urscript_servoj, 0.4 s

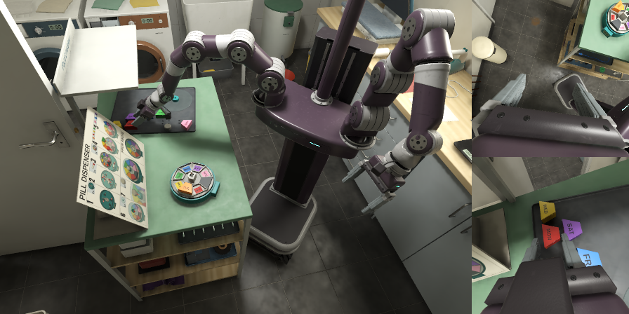R joints 65 49 36 69 -26 -21 15, 335 -708 54, 43 -57 -70, -80 -61 0, 44. L joints 32 2 -2 135 37 43 82, 350 258 308, 33 -28 -90, -64 -77 1, 94. Torso joints 795. Base. Camera 912 165 1009, -54 -30 -79, -54 84 4
servoj([1.1421, 0.8603, 0.6265, 1.2037, -0.4505, -0.3640, 0.2666]) # right
rq_move(136) # right
servoj([0.5564, 0.0284, -0.0380, 2.3635, 0.6502, 0.7572, 1.4235]) # left
rq_move(0) # left
set_torso([0.795])
set_base([0.000, 0.000, 0.0000])

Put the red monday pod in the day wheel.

servoj([1.1386, 0.9113, 0.6125, 1.1600, -0.4476, -0.3617, 0.2675]) # right
set_base([0.000, 0.000, -0.0001])
